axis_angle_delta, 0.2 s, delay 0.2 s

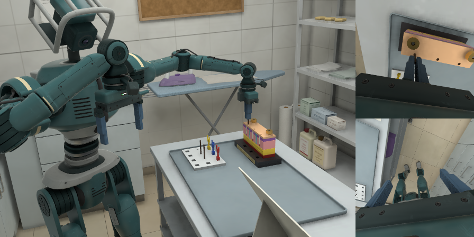R 396 -128 1229, 0 0 -100, 0 -100 0, 110. L 301 663 1016, -1 0 -100, 82 -58 -1, 4. Base. Camera 1110 -698 1573, -63 70 -33, 75 65 -6

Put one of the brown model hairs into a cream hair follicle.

left position: 0.0 0.0 -0.6; gripper: 0.0
base: 0.0 0.0 0.0
